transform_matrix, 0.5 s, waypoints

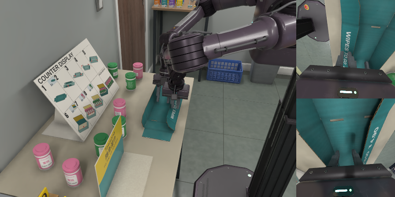R 463 -24 16, 1 39 -92, -100 3 0, 40. L 395 40 39, 0 -21 -98, 100 -2 0, 12. Base. Camera 295 965 712, 20 -80 -57, -97 -24 0
right matrix: -0.023 -1.000 0.012 0.463 -0.922 0.026 0.387 -0.024 -0.387 -0.002 -0.922 0.016; gripper: 0.040
left matrix: 0.019 1.000 -0.001 0.395 0.977 -0.019 -0.210 0.040 -0.210 0.003 -0.978 0.039; gripper: 0.012
base: 0.000 0.000 0.000

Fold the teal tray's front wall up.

right matrix: -0.019 -1.000 0.007 0.459 -0.926 0.021 0.378 -0.023 -0.378 0.001 -0.926 0.008
left matrix: 0.017 1.000 -0.001 0.396 0.978 -0.017 -0.207 0.044 -0.207 0.003 -0.978 0.076; gripper: 0.013
